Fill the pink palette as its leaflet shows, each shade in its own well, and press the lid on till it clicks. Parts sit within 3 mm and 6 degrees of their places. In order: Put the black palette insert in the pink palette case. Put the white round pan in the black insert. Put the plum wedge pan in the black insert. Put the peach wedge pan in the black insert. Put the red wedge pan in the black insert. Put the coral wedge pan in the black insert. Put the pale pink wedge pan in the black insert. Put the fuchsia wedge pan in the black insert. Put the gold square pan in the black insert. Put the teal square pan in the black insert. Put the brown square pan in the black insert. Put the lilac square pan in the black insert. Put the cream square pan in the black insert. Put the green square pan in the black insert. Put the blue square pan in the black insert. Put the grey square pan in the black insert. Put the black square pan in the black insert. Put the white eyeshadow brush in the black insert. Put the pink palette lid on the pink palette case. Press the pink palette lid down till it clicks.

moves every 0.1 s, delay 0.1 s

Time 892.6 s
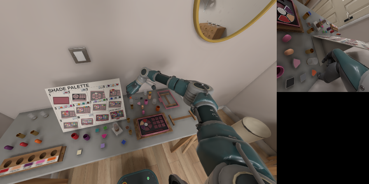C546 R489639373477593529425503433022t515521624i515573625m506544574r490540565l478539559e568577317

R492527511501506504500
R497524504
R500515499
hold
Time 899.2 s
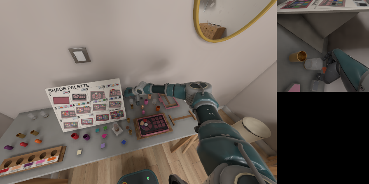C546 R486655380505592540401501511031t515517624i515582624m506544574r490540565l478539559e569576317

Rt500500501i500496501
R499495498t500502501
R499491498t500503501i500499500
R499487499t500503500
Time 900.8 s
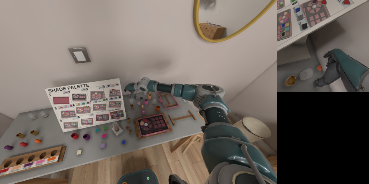C546 R488642376490599508429488570067t515491624i515602625m506544574r490540565l478539559e578577313

R507501493469532512500i500502499e501504498
R507505492469528511500e499505499
R506508494474522508500
R504508497480516505500
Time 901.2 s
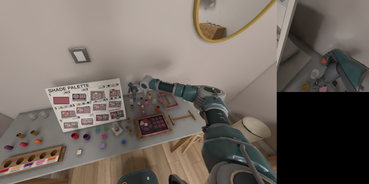C546 R490643373473594478460510591068t515489624i515600625m506544574r490540565l478539559e579579312

R501505498489508503500
R499501499496503501500
R499500498
hold
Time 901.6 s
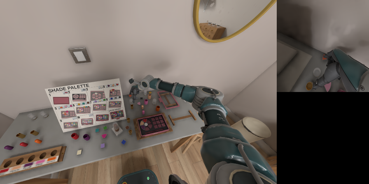C546 R491645372467589468470522593067t515489624i515599626m506544574r490540565l478539559e578580312

hold
hold
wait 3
R499486499
R499472499
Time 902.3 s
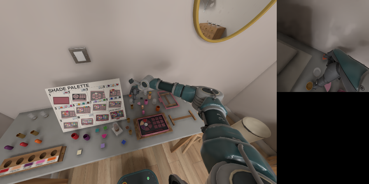C546 R491645372467589468470522593067t515489624i515599626m506544574r490540565l478539559e578580312

R500462499
R500463498
R499468498
R499475498e502488502
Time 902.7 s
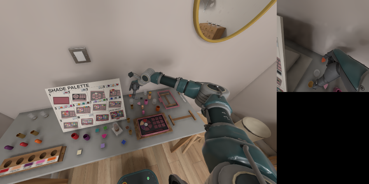C546 R491630372467589469470521593067t515489624i515599626m506544574r490540565l478539559e580575313

R499486499
hold
hold
R503506497505494496500
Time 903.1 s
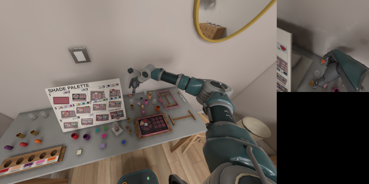C546 R491625372467589469470522593067t515489624i515599626m506544574r490540565l478539559e580572313

R508514496510488492500
R510520494516481486500
R510522494519476481500
R508524495521472476500
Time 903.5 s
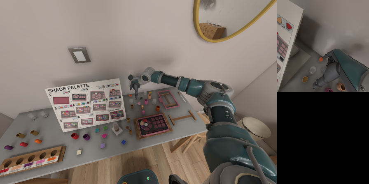C546 R495633371490598481451511586067t515489624i515599626m506544574r490540565l478539559e581572313

R506525497521472472500e488495507
R500521503519474471500
R493515510516478473500
R490513512512484479500
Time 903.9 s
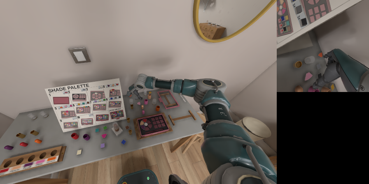C546 R498641374530595510427516566067t515489624i515599626m506544574r490540565l478539559e573571317

R490512508508490485500
R495507504504495491500
R498502500
R500499499501500500500
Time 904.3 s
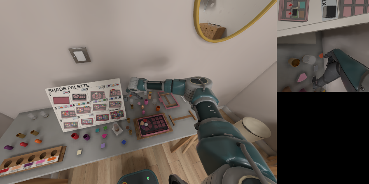C546 R496645377542588520424523560067t515489624i515599626m506544574r490540565l478539559e567571319

R499499498
hold
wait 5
R500501499
R500503500
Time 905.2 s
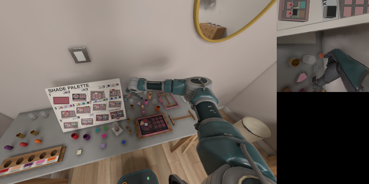C546 R496644377541589521423522561067t515489624i515599626m506544574r490540565l478539559e567571319

R501505500
R501505500499500499500
R501505500
R500505500
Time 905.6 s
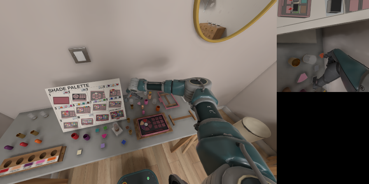C546 R496646377542589520424522561067t515489624i515599626m506544574r490540565l478539559e566572319

R500506499
R500506499
R500506499
R499505499
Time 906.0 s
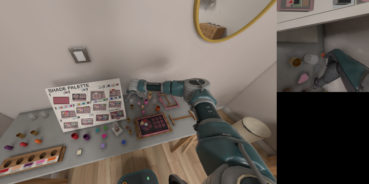C546 R497649377542589520424523560067t515489624i515599626m506544574r490540565l478539559e566573319

R499505498
R500499499i500505498
Ri501506498
Ri501507498
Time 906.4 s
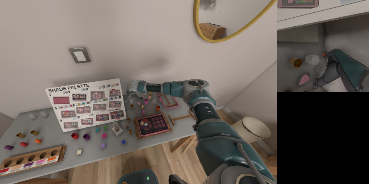C546 R497650378542589520424522560067t515489624i514599626m506544574r490540565l478539559e566574319

Ri500505499
R499499498
hold
hold
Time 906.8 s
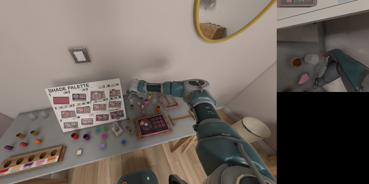C546 R497650377542589520424523560070t515489624i515604624m506544574r490540565l478539559e566574319

R499500499
R499501498
R500501495i501500500
R501501492
R502501490
R502501489
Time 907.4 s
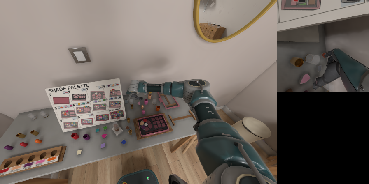C546 R497650376542589520424522560070t515490624i514605623m506544574r490540565l478539559e566574319

R501501489i502498501
R501501490
Ri502497501
R501501497
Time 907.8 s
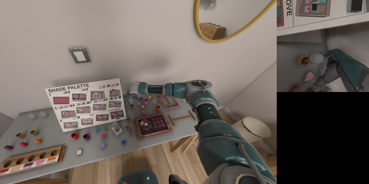C546 R497650373542589520423522560070t515490624i515606623m506544574r490540565l478539559e568574318

Ri502496501
hold
Ri501498501
Ri499501500
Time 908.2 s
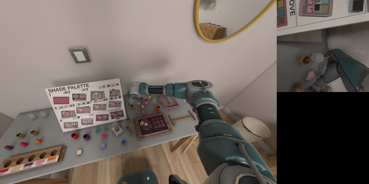C546 R498650372542589520424523560068t515489624i517601625m506544574r490540565l478539559e569575318

R499498498i499502500
R499496498i499503499
R499493499
R500491500
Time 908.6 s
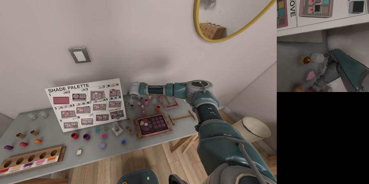C546 R498650372542589520424523560069t515489624i516604624m506544574r490540565l478539559e569574318

R500491499
hold
hold
hold
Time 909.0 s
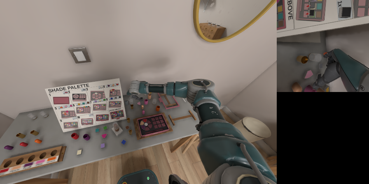C546 R498647372542589520424523560068t515489624i516600625m506544574r490540565l478539559e569573318

R497494501500492502500t500507501i499497500
R494490503499483503500t500512501i499492500
R491489506499474505500t500513501i500491500
R489494508499468507500t500511500e507492499
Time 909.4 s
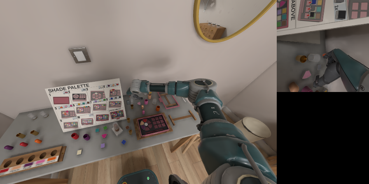C546 R497645373538590524417521551059t515496625i515596627m506544574r490540565l478539559e571572317

R489497510500466508500t500510500i500493499e502493501
R490499510501468508500t500510500i500491500
R491502509501470507500t500510500i500490500
R492506508502470507500t500509500i500489500
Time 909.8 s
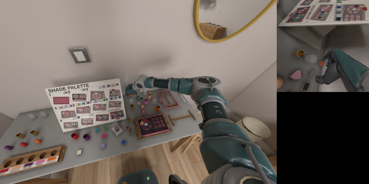C546 R492644377516592535401513510040t515509625i515585626m506544574r490540565l478539559e573570317

R493509507502470508500t500509500i500490500
R495513504502474508500t500500499i500497499m500500499l501500500
R498513502502480506500t500498500i500498500m500500501
R499509500502488503500t500502500i500498500m500500501
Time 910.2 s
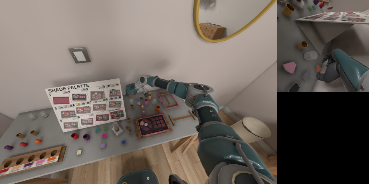C546 R488648380491592537404503470025t515519625i515574626m506544574r490540565l478539559e569580316

Rt500503500i500496500m500500499
Rt500502500i500498500m500500499
Rt500502500i500498500
R499498499t500499500i500503500m500500501
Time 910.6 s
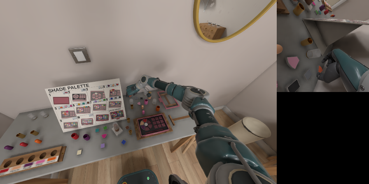C546 R488650381484591537408500461023t515519625i515572625m506543573r490540566l479539559e567584315

R500492498499506503500t500493500i500509500
R501484498497512506500t500487500i500514500
R506480498493521508500t500483500i500517500
R509480498490528510500t500482500i500518500
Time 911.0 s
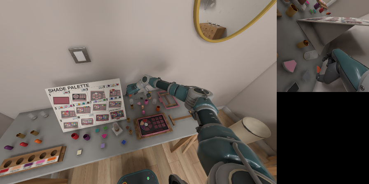C546 R489645380484592536403493476041t515508625i515586626m506544574r490540566l479539559e573582314

R513486495487534512500t500485500i500517499
R516492493485536512500t500487499i500512499e529485490
R512497490484532511500e521478495
R506498488485527508500
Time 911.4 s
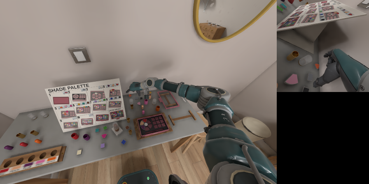C546 R494642379485595527404479520066t515492624i515603625m506544574r490540566l479539559e582578311

R501500487485523507500
R499499486484523506500e505491499
R499500486482524506500e506507495
R498499485480525505500e505513494
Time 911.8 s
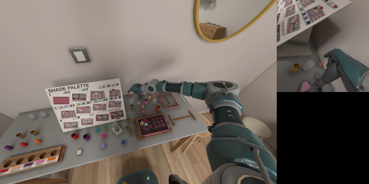C546 R495642373482598512419478555068t515490624i515602625m506544574r490540566l479539559e586570311

R496500485477527505500e501510497
R493499486474528505500
R492501497472527504500
R493503511473523503500
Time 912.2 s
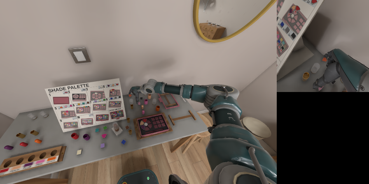C546 R493642368473595484452501587068t515490624i515602625m506544574r490540566l479539559e585574310

R495506516478518502500
R497509511484512501500
R499507504491507500500
R499502501
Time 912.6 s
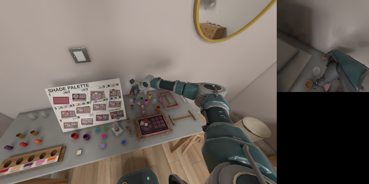C546 R492645372467589468468522592068t515490624i515602625m506544574r490540566l479539559e579575313

hold
hold
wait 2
R499501500
R499503501501500500500
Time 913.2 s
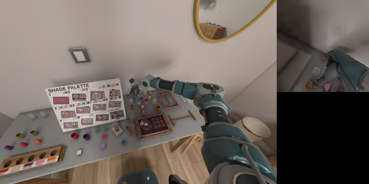C546 R491645372467588467470523592068t515490624i515602625m506544574r490540566l479539559e578576314

R498505501
R498505501
R498505501
R499505500
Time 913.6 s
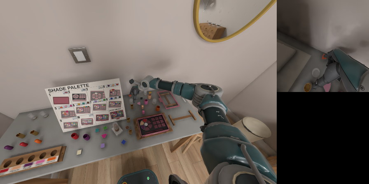C546 R491647373467589468469522593068t515490624i515602625m506544574r490540566l479539559e576577314

R500506499
R500506498
R499505498
R499505499
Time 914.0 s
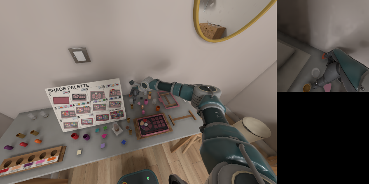C546 R491650373467589468469522593068t515490624i515602625m506544574r490540566l479539559e576578314

R500504499
R500502499
R500499498i499503499
Ri499503499
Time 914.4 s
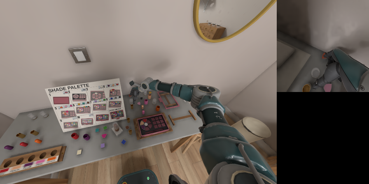C546 R491650374466589468469522593068t515490624i516602625m506544574r490540566l479539559e575579314

Ri499503499
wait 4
R499500499
R500501497
R502501494i500499500
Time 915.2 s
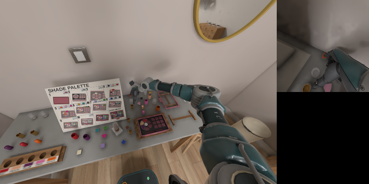C546 R491650373467589468469522593069t515490624i515605624m506544574r490540566l479539559e576579314

R504501492
R505501491
R505501490
R505501490i499498501
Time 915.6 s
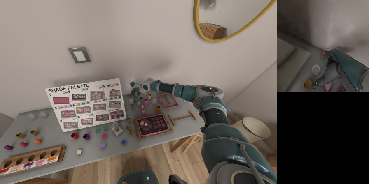C546 R493650371466589468469522593070t515490624i516606624m506544574r490540566l479539559e578579313

R505501490i499497501
R504500491500500500500
R504500492i501500500
R504500491i500501500
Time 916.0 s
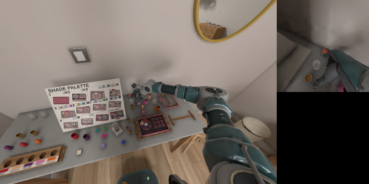C546 R495651368467589468470522593068t515490624i515602625m506544574r490540566l479539559e581578311

R504500491
R505500491
R505501492
R504501491
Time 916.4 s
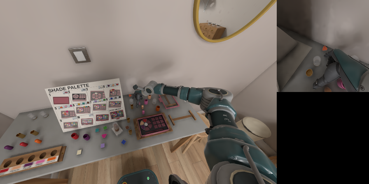C546 R497651365467589468470522593069t515490624i515604624m506544574r490540566l479539559e584578309

R504501491
R505501491
R504501493
hold
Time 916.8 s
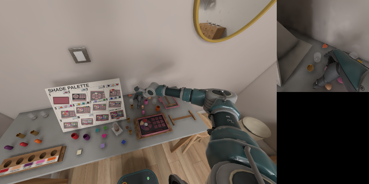C546 R499652361467589468470522593069t515490624i515604624m506544574r490540566l479539559e588578307

hold
hold
R499497498
R499494498
R499491499
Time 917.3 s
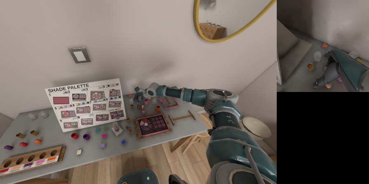C546 R499651361467589468470522593069t515490624i515604624m506544574r490540566l479539559e588578307

R499491499
R499493499
hold
hold
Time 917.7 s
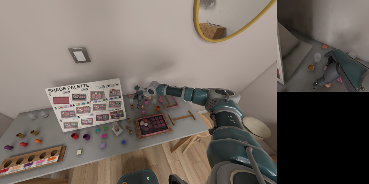C546 R499649361467589468470522593069t515490624i515604624m506544574r490540566l479539559e588577307

hold
R499491500505495496500
R497483502510488492500
R494479506515481486500
R492483510519476481500
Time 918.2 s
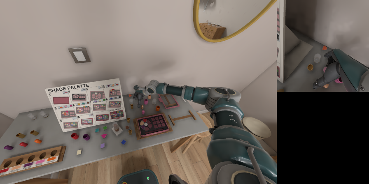C546 R499646362473592472464517592069t515490624i515604624m506544574r490540566l479539559e588575308

R491489516521473476500e475483518
R490495518521472473500
R490500519519475472500
R491504517516478473500
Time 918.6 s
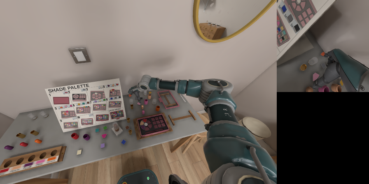C546 R498641369510599495437510577069t515490624i515604624m506544574r490540566l479539559e579569315

R494508513512484477500
R496510509508489483500
R498508504505494491500
hold
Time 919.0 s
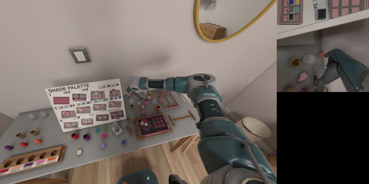C546 R497644377541589519424522561069t515490624i515604624m506544574r490540566l479539559e566568320

hold
hold
hold
R499502499
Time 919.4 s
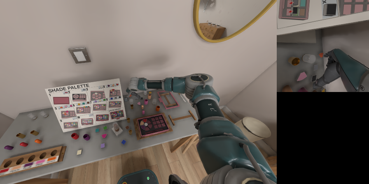C546 R497645377542589520424522560069t515490624i515604624m506544574r490540566l479539559e566568320

R499504500
R499505501500501500500
R499505501
R499506500
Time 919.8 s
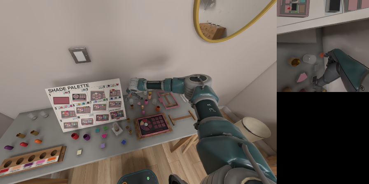C546 R496647377542589520424522561069t515490624i515604624m506544574r490540566l479539559e565569320

R500506499e497501501
R500505499
R499504499
R499505499
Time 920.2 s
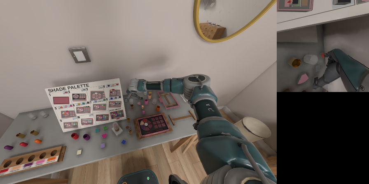C546 R497648378542589520424522561069t515490624i515604624m506544574r490540566l479539559e565569320

R499506499
R499505499
R500499499
Ri502500500
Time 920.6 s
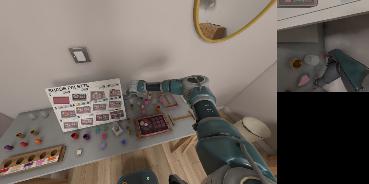C546 R496650378542589520424522561069t515490624i513604624m506544574r490540566l479539559e564570320

hold
R499499498
hold
hold
hold
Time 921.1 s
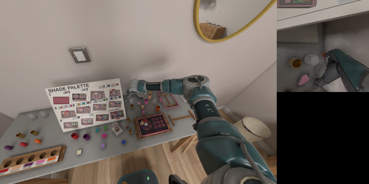C546 R497650378542589520424522561069t515490624i515604624m506544574r490540566l479539559e564570320

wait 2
R499500498
R499501498
R500501495
R501501491
R502501489i501499500
R502501490i502497501
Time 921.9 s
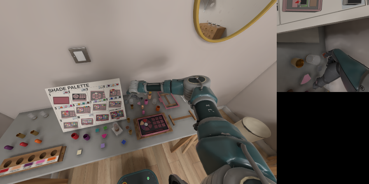C546 R497650376542589520424522561069t515490624i515605624m506544574r490540566l479539559e565570320

R502501490i502495501
R502501491i502494502
R502501493i502493502
Ri500497501
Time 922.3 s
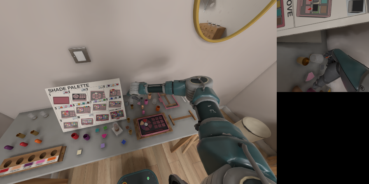C546 R498650372542589520424522561066t515490624i516599625m506544574r490540566l479539559e568570319

R499499499i499503500
Ri499506499
hold
hold
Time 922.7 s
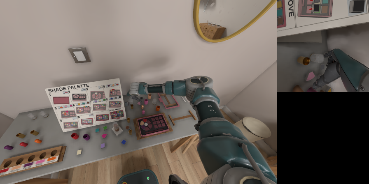C546 R498650372542589520424522561069t515490624i516603625m506544574r490540566l479539559e567570319

R500497499
R500494499
R500491499
R499491499
R499494499
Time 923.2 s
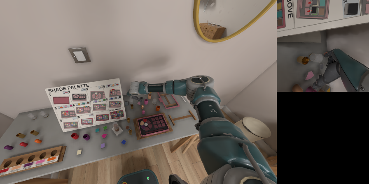C546 R498648372542589520424522561069t515490624i516604624m506544574r490540566l479539559e568569319

hold
hold
R497494500498493501500t500505501i500497501
R494489503496485503500t500511501i499492501
